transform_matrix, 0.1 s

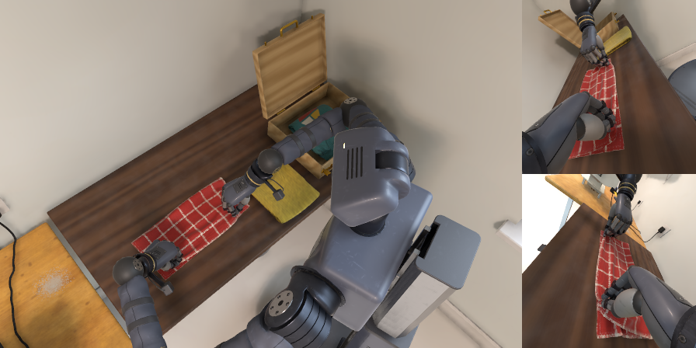R 428 -72 23, 5 7 -100, 52 85 8, 0, tips 14 41 125, 20 52 126, 4 47 125, -13 47 122, -27 49 109. L 479 177 23, 1 -9 -100, -4 100 -9, 0, tips 20 -54 120, 22 -61 126, 7 -46 124, -12 -49 122, -28 -52 109. Base. Camera 14 508 1266, 28 -49 -82, -84 -54 4
right matrix: -0.852 0.521 0.047 0.428 0.523 0.850 0.070 -0.072 -0.004 0.084 -0.996 0.023; gripper: 0.000; thumb: 0.014 0.041 0.125; index: 0.020 0.052 0.126; middle: 0.004 0.047 0.125; ring: -0.013 0.047 0.122; little: -0.027 0.049 0.109
left matrix: -0.999 -0.038 0.006 0.479 -0.039 0.996 -0.086 0.177 -0.002 -0.086 -0.996 0.023; gripper: 0.000; thumb: 0.020 -0.054 0.120; index: 0.022 -0.061 0.126; middle: 0.007 -0.046 0.124; ring: -0.012 -0.049 0.122; little: -0.028 -0.052 0.109
base: 0.000 0.000 0.000

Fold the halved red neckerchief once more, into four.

right matrix: -0.852 0.521 0.048 0.427 0.523 0.849 0.070 -0.073 -0.004 0.084 -0.996 0.023; thumb: 0.015 0.042 0.123; index: 0.021 0.058 0.127; middle: 0.004 0.056 0.125; ring: -0.013 0.055 0.122; little: -0.030 0.059 0.111
left matrix: -0.999 -0.039 0.005 0.479 -0.039 0.996 -0.085 0.179 -0.002 -0.085 -0.996 0.023; thumb: 0.017 -0.053 0.118; index: 0.021 -0.055 0.123; middle: 0.005 -0.054 0.124; ring: -0.012 -0.057 0.122; little: -0.029 -0.061 0.111
